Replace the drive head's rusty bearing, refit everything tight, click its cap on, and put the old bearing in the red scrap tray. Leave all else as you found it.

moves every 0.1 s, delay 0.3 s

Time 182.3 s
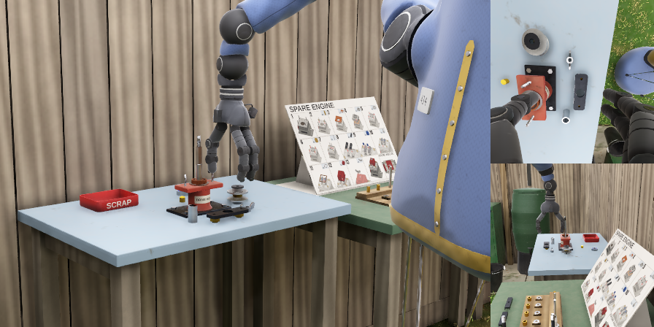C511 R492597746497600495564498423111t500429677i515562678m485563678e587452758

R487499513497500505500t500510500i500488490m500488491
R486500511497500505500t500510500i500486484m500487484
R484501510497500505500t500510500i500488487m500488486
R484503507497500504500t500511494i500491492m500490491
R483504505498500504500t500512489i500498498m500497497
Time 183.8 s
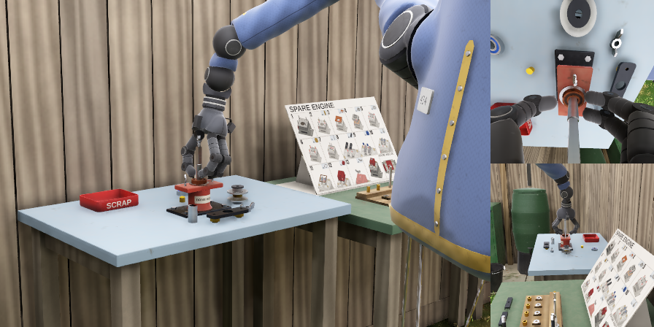C511 R472605759481596482565499424042t500464663i515528660m485528660e585465764

hold
R501499500t500501500
hold
hold
hold
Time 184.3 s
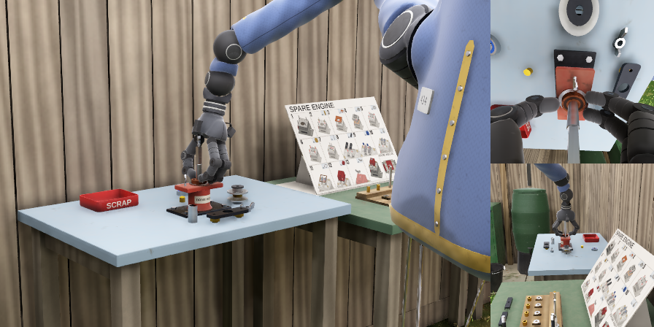C511 R472608759480596482565499424038t500469658i515529660m485529660e584466764

Rt500505500i500495500m500495500
hold
Rm500495500
Rt500498500i500495501m500501500
R500499499
Ri500495500
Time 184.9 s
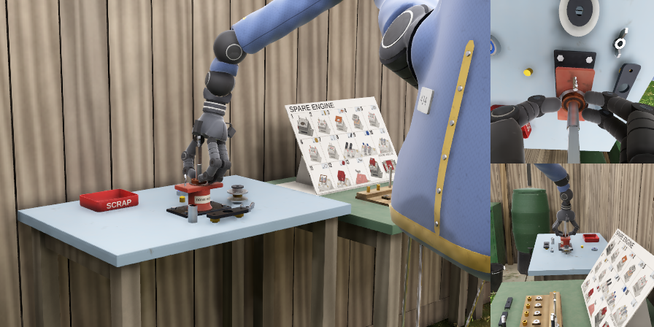C511 R472608759480596482565499424031t500472659i515526660m485526660e584466764

Ri500495500
Rt500501500i500499500m500499500
Rt500505498i500497498m500496498
Rt500509496i500493497m500493497
Rt500511495i500491496m500491496
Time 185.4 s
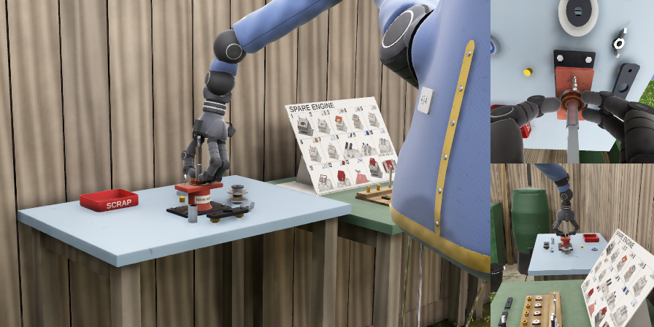C511 R472607759480596482565499424032t500471659i515523660m485527660e584466764

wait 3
R500499499
R500498499
hold
R500497499
hold
R500496499
R500495499
R500493499
R500484499
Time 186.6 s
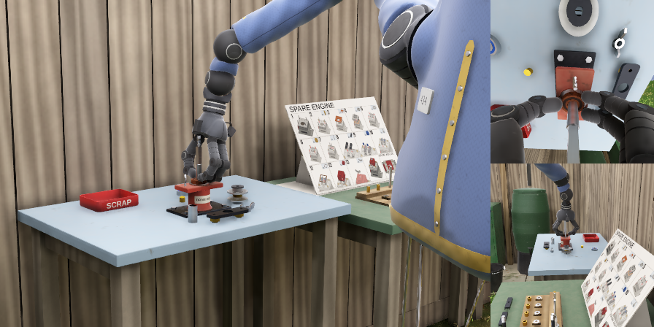C511 R472607759480596482565499424029t500473658i515523660m485526660e584466764

R500474499
R500465499
R500460499
R500458500e510488495
R500459498t500510496i500488496m500495499
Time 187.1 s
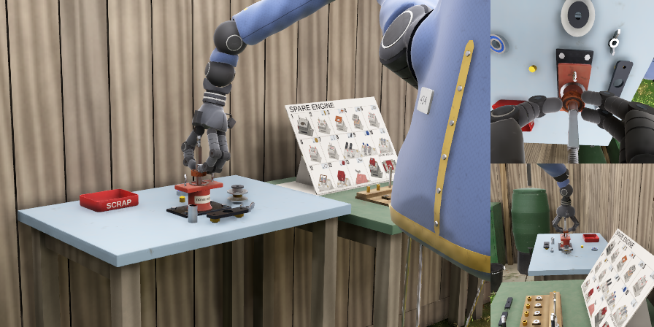C511 R472600759480596482565499424029t500473658i515523660m485526660e586463763

R500459498
R501461498t500505499i500494499m500497500
R499467500500501500500t500497505i500501504m500501504
R499481500t500499505i500500504m500499504
Rt500501504i500499503m500498503
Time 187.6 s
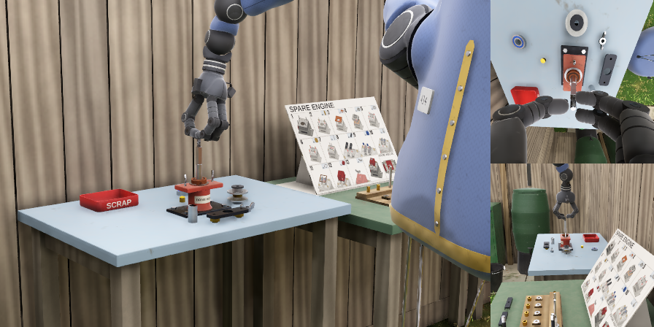C511 R472579759480596483565500424008t500484654i515513656m485516657e592454759

Rt500505501i500496501m500496501
Rt500505500i500495500m500495500
Rt500498500i500504500m500502500
R501510499t500488500i500514500m500512500
R501526499t500482502i500519500m500517500
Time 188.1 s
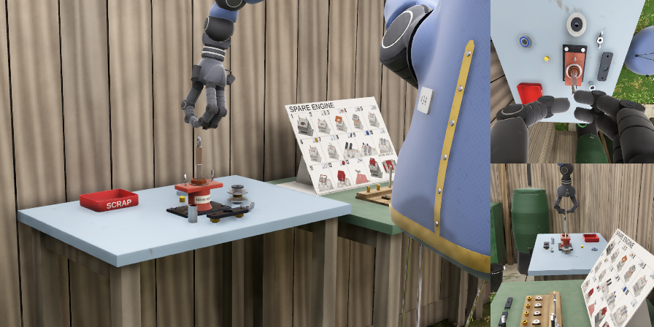C511 R472573760480596483564499423004t500486659i515511660m485513660e593451757

R501542499t500486501
R502551499500499500500
R502552499
R502549498t500500499
R502537498
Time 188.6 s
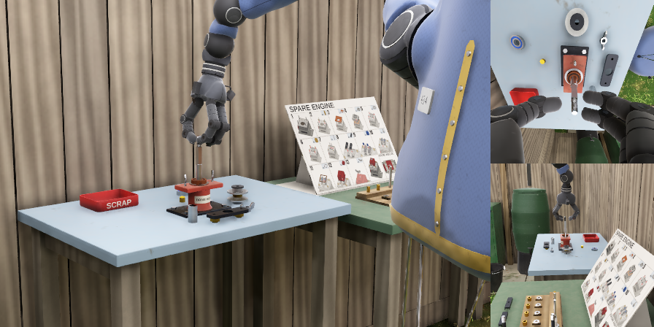C511 R472586760480596482564499423034t500470660i515527660m485527660e591455760

R502521499
R502509499
R502504500
hold
hold
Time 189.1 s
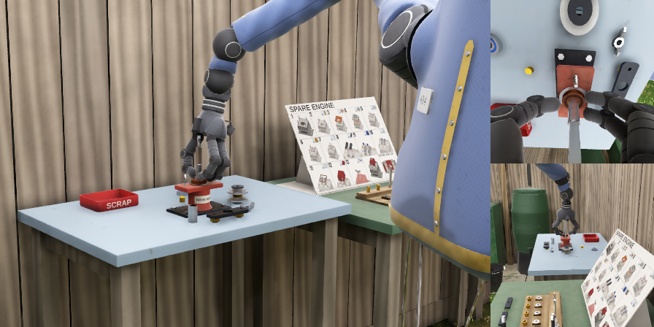C511 R472607759480596482565499424037t500470659i515529660m485529660e584465764

hold
R501499499t500506500i500495500m500494500
hold
Ri500495500
R500499499500499500500t500498499i500495500m500499499
Rt500498499i500495500
Ri500495500
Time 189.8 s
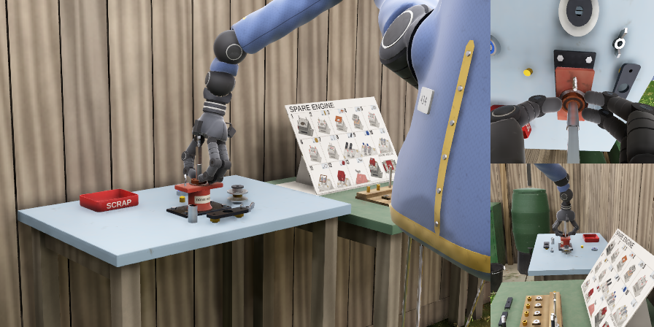C511 R472608759480596482565499424031t500473659i515527660m485526661e584466764

hold
Rt500501500i500499500m500499500
Rt500506498i500497498m500496498
Rt500510496i500493497m500493497
Rt500511495i500491496m500491496
hold
Rt500511495m500490496
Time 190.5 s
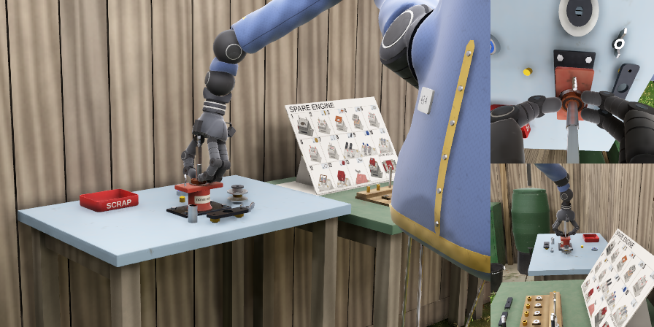C511 R472608759480596482565499424029t500473658i515523659m485526660e584466764

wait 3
R500498499
hold
hold
R500497499
R500496499
hold
R500496499
R500496499
R500495499
hold
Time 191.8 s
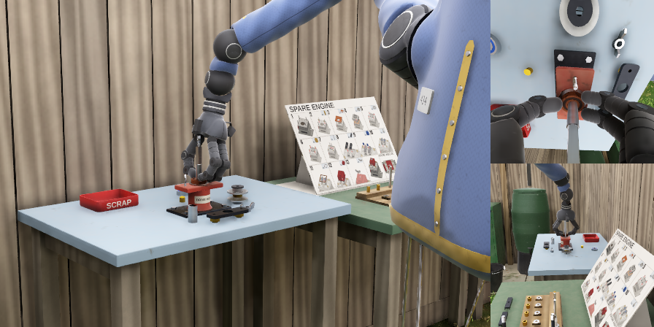C511 R472607759480596482565499424029t500473659i515523660m485526660e584465764

R500495499
hold
R500495499
hold
hold
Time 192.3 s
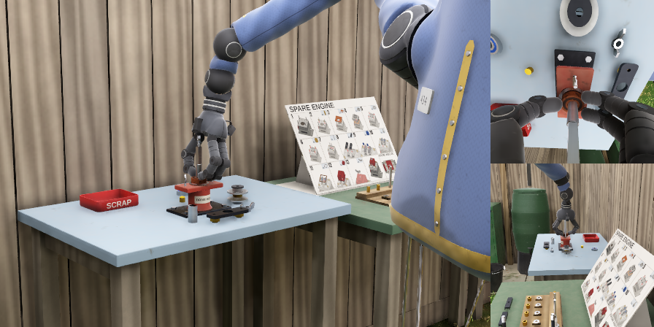C511 R472606759480596482565499424029t500473659i515523660m485526660e584465764

hold
R500497499
R501495500
R501492500
R501491500
R501489499
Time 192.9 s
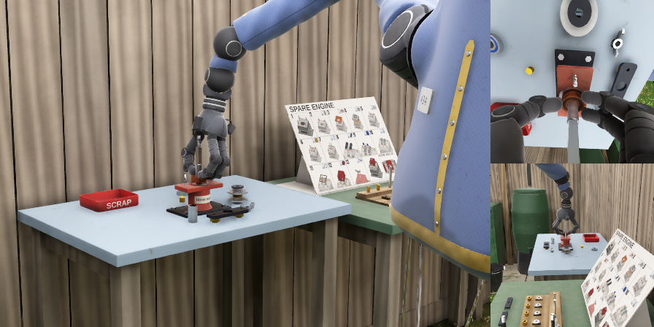C511 R472605759480596482565499424029t500473659i515523660m485526660e585465764

R501487499
R501485499
R501484499
R501483499
R501482499
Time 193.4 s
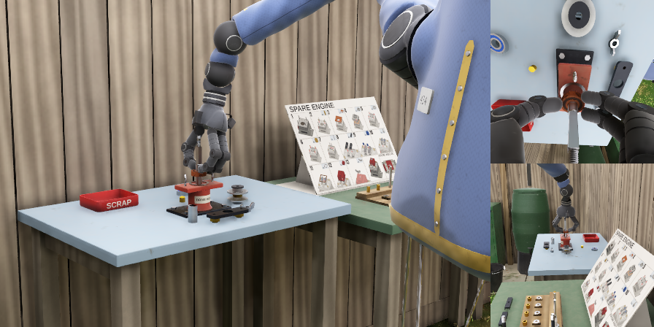C511 R472601760480596482565499424029t500473659i515523660m485526660e586462763

R500481499
R500481499e503499500
R500481500
R500480500
R500478499
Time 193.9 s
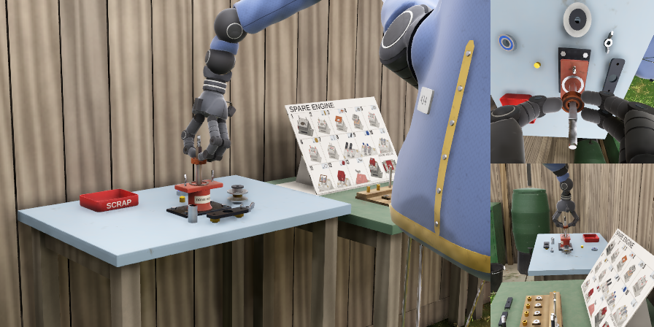C511 R472593759480596482565499424029t500473659i515523660m485526660e588458761

R500476499
R500473499
R500470500500501500500
R497464500500503500500
R492463501501506500500
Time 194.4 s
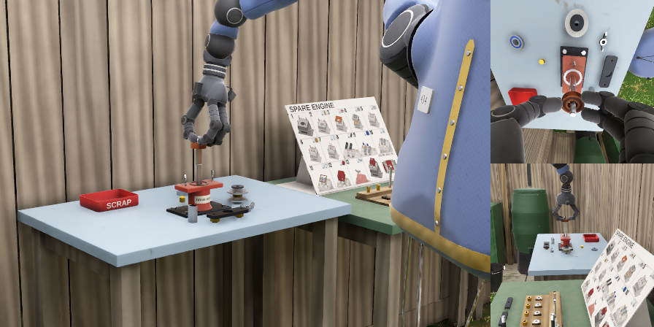C511 R472582760480596482565499424029t500473659i515523660m485526660e592455759

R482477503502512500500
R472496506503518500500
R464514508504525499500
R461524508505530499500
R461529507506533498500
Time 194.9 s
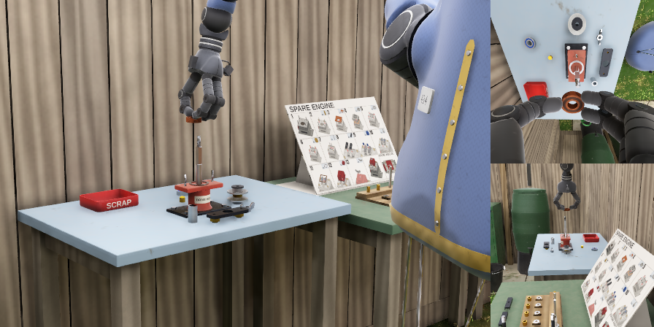C511 R468566761479597486557501418029t500473659i515523660m485526660e592449757

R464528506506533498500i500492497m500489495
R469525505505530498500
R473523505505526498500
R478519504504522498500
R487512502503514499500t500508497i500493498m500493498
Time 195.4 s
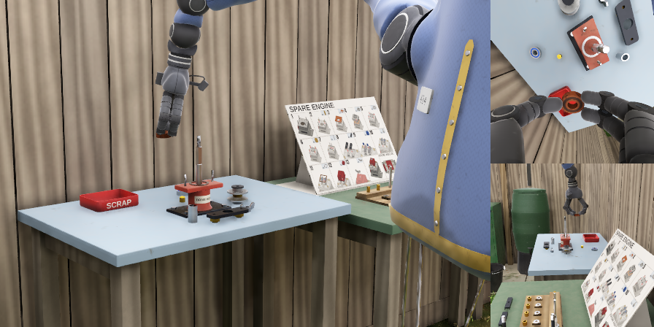C511 R448579766480598505507507400029t500473659i515523660m485526660e571464762

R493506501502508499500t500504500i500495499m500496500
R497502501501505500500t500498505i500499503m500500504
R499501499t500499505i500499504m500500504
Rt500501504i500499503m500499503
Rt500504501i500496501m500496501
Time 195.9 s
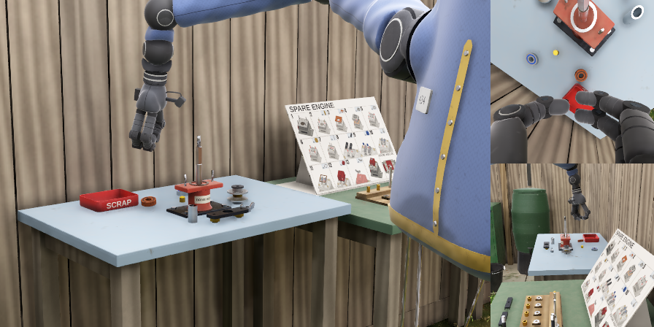C511 R438588769487598516474512404006t500485654i515513656m485514656e554479764

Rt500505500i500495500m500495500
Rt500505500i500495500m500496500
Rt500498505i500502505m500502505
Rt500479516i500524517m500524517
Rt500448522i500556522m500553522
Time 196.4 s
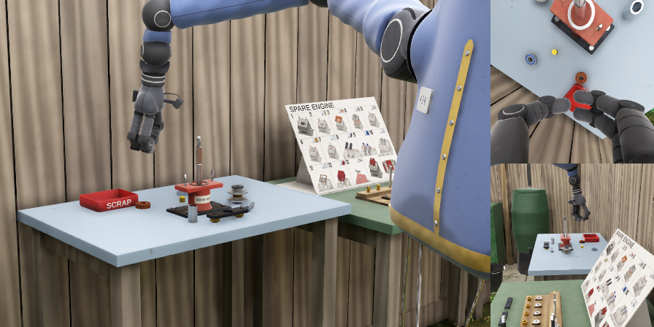C511 R437589769487598516472512405002t500487659i515510660m485512660e554480764

Rt500431514i500573513m500564515
Rt500444503i500550503m500556502
Ri500528496m500534495
Rt500487497i500514496
Rt500494498
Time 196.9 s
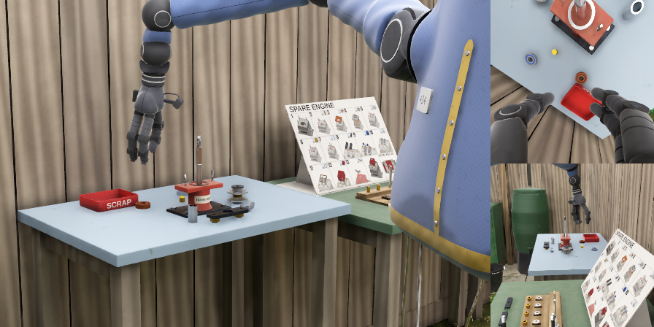C511 R437589769487598516472512405091t500443682i515557683m485556683e554480764

Rt500496499
Rt500500499i500500499m500499500
R501500499t500509500i500490500m500490500
R501502499t500511500i500489500m500488500e496500499
R501505499499500500500t500511499i500489499m500489499e494495497
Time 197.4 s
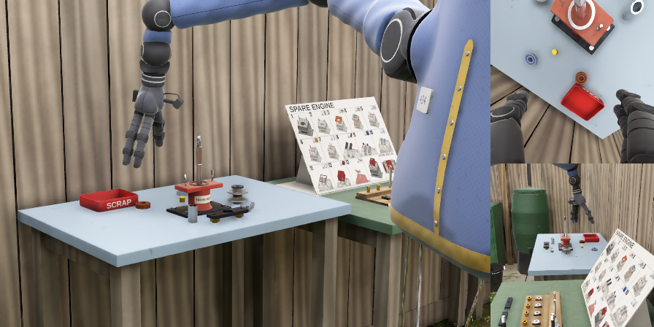C511 R437589769487598516472512405152t500409677i515589678m485590678e554480764

R501506499t500508499i500490499m500490499e493497497
R501509499499500499500t500506500i500489500m500489500e492504499
R501510499498500499500t500506500i500488500m500488500
R501513499497501499500t500506500i500488500m500488500
R500514499497501498500t500507500i500488500m500488500
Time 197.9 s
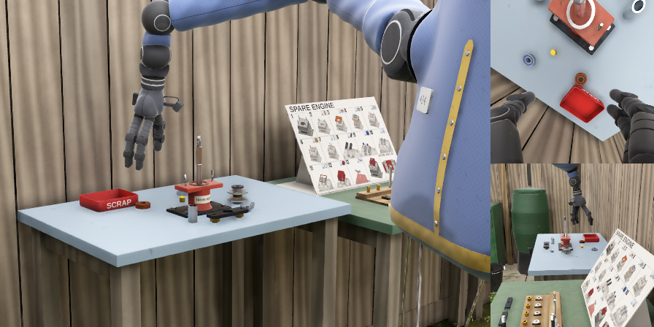C511 R437591768488598515472512405130t500423677i515575678m485575678e552478763

R500514499497500498500t500508500i500488500m500488500e489513500
R500514499497500498500t500508500i500488500m500488500e488503497
R500513498497500498500t500509500i500488500m500488500e487505497
R500513498496501498500t500509500i500488500m500488500e487513499
R500514499495501498500t500510500i500488500m500488500e488521501
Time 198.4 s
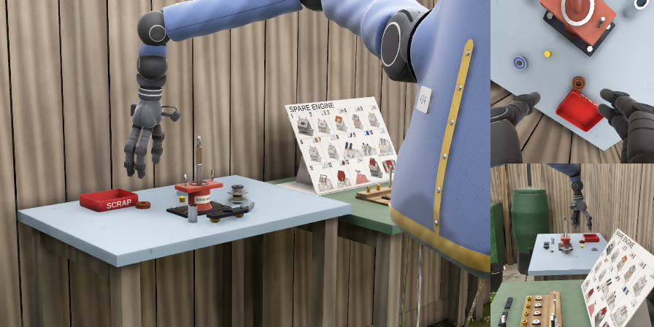C511 R436599768491599511472508404102t500432677i515557678m485557678e549483764

R499514499496501498500t500510500i500488500m500488500
R499513498496501498500t500510500i500495500m500495500e486518499
R499511498496501497500t500511500i500495500m500495500e486511497
R500510497497500498500t500512500i500496500m500496500e484504495
R501509498498500499500t500512500e487499495
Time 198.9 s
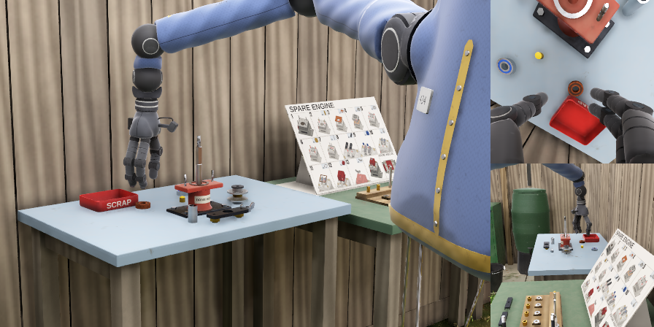C511 R435608768496600503471502404071t500446677i515540678m485540678e543487763

R501507499t500503499i500496499m500496499e489500496
R501505499499500500500t500502500i500499500m500499500
R502503499t500504499i500498500m500498500
R502502499t500512498i500494499m500494499
Rt500503500i500501500m500501500
